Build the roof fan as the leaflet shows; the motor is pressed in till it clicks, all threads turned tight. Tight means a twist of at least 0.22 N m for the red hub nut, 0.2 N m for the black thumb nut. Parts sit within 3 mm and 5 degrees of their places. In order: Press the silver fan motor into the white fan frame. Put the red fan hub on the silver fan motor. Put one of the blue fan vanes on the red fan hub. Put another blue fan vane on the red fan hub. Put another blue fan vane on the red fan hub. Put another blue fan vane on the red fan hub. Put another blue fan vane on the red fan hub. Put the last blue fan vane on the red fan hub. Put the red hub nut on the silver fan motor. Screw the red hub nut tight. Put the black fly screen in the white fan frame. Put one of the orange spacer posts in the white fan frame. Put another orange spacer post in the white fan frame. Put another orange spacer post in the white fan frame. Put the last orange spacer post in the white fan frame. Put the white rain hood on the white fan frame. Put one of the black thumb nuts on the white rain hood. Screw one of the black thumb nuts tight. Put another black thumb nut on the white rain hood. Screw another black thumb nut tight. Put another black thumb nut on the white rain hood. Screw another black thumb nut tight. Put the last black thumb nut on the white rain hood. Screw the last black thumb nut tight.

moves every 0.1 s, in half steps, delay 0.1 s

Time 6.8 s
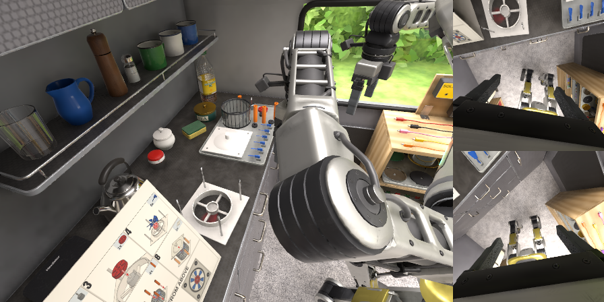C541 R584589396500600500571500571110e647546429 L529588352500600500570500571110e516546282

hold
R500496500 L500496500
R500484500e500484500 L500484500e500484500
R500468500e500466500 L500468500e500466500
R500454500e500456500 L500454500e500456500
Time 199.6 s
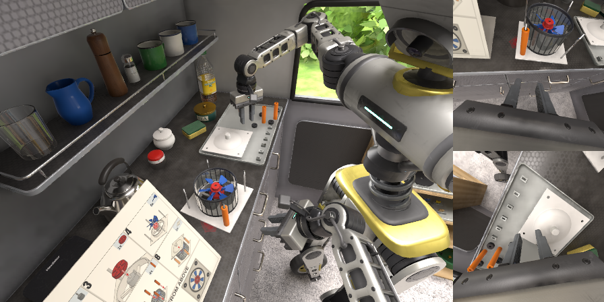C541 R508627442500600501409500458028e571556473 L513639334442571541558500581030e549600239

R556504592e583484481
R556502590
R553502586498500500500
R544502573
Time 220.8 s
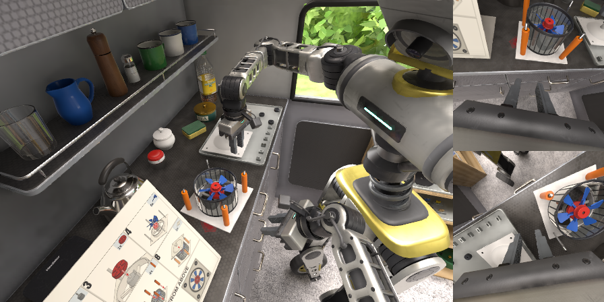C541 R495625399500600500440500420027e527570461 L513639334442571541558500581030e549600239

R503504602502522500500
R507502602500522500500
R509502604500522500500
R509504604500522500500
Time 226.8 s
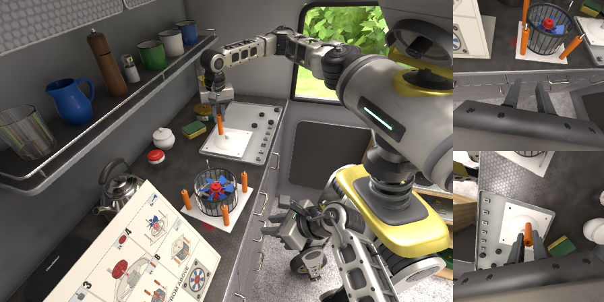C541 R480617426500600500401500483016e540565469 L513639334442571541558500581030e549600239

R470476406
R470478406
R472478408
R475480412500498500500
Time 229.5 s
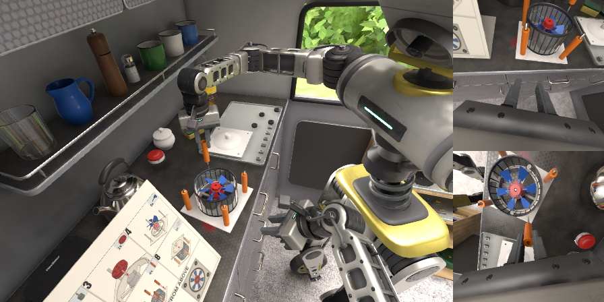C541 R470615390500600500402500482016e511571448 L513639334442571541558500581030e549600239

R500546500
R500556500
R500562500
R500560500
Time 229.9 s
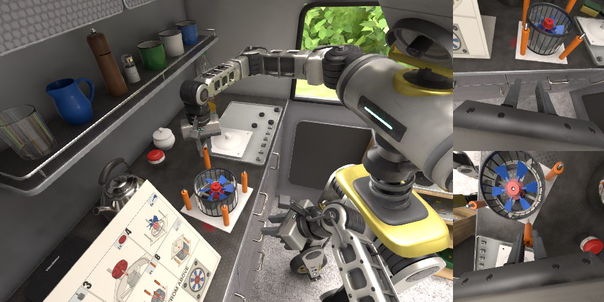C541 R470625390500600500402500482016e512574448 L513639334442571541558500581030e549600239

R500550500
R500540500
R500528500
R500520498500500500512
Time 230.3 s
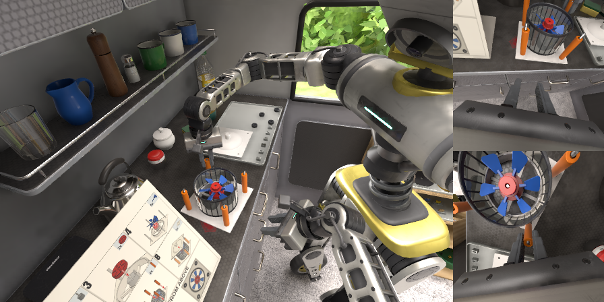C541 R470636390500600500402500482016e513578448 L513639334442571541558500581030e549600239

R500510498
hold
hold
hold
hold
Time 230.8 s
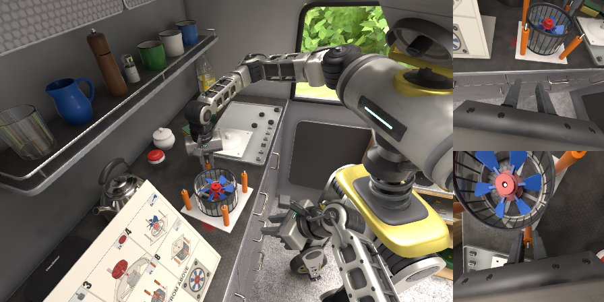C541 R470639390500600500402500482016e513579448 L513639334442571541558500581030e549600239

hold
hold
hold
hold
hold
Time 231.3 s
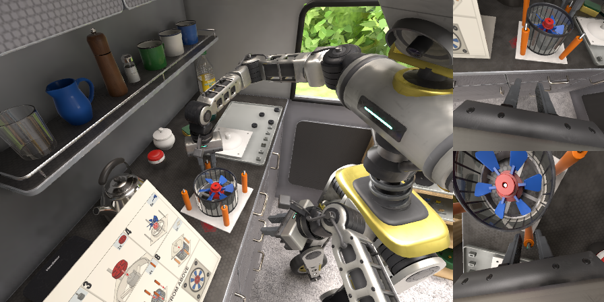C541 R470639390500600500402500482028e513579448 L513639334442571541558500581030e549600239

R500478500
R500454502
R500432502
R502428504500498500508e496468504
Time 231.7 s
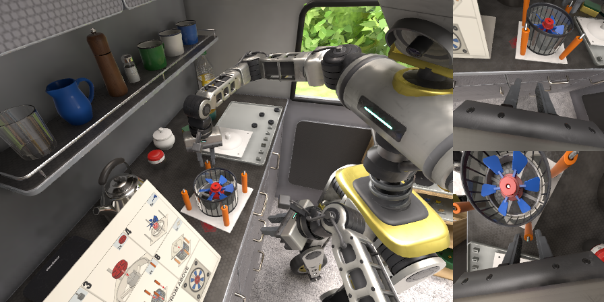C541 R470632390500600500402500482028e513577448 L513639334442571541558500581030e549600239

R505454518500490500500
R513490535500480500500
R519514559500468500500
R525524578500458500500
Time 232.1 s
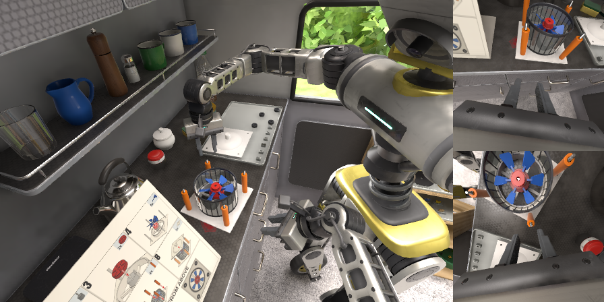C541 R472625395500600500404500471036e515573451 L513639334442571541558500581030e549600239

R530526590500452500500
R532526596500448500500
R534528597500446500500
R534528597500446500500
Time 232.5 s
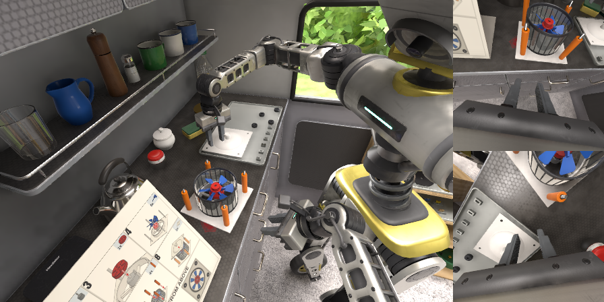C541 R478631415499600500421499439036e529570463 L513639334442571541558500581030e549600239

R532526594502448500500
R529524588502452500500
R524520570500462500500
R516516551500472500500
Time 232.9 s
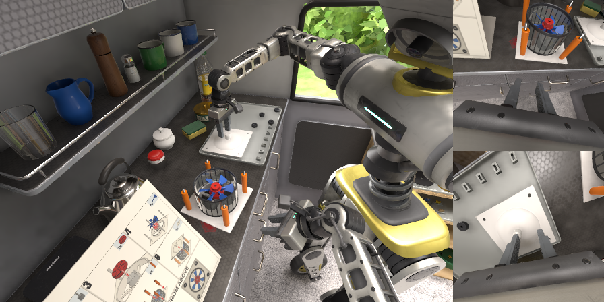C541 R484636435500600500448500414036e544565470 L513639334442571541558500581030e549600239

R508510525500484500500
R503508508
hold
R500502500
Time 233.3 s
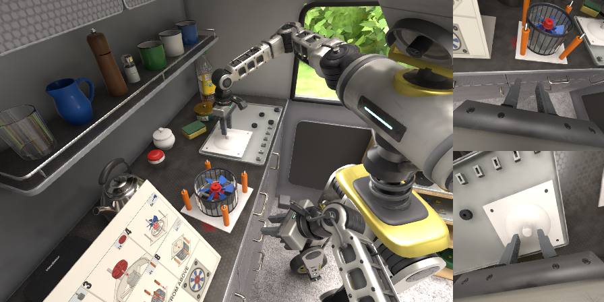C541 R486638440500600500457500410036e548563471 L513639334442571541558500581030e549600239

R500502500
hold
hold
hold
R500516502
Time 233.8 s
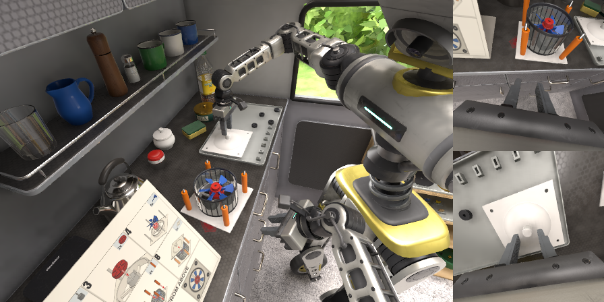C541 R486639440500600500457500410036e548563471 L513639334442571541558500581030e549600239

R500532504
R500534504
R500528502
R500516500
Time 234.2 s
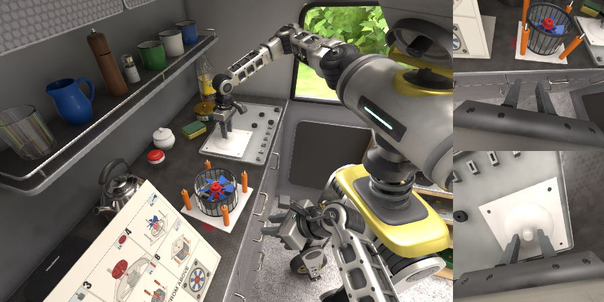C541 R486644441500600500457500410036e547564471 L513639334442571541558500581030e549600239

hold
hold
R500500500500500500464
hold
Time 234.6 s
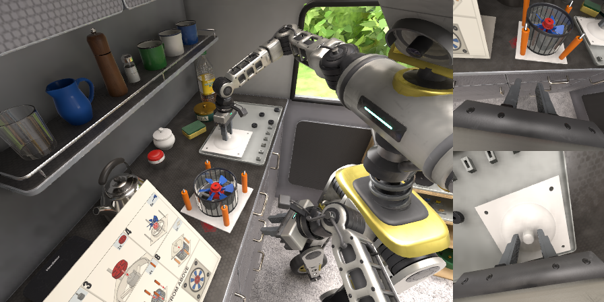C541 R486646441500600500457500410036e546565470 L513639334442571541558500581030e549600239

hold
hold
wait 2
R500482500
R500464496
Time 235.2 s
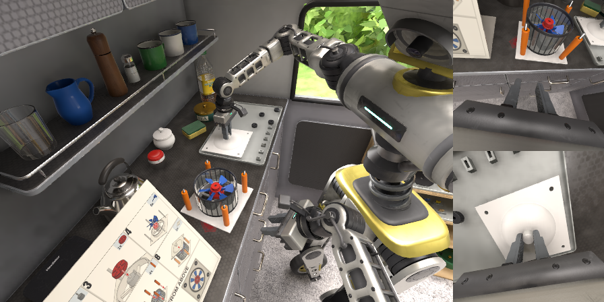C541 R486646441500600500457500410020e546565470 L513639334442571541558500581030e549600239

R502448478500504500500
R504440457500506500500
R507434445500508500500
R509430437500510500500
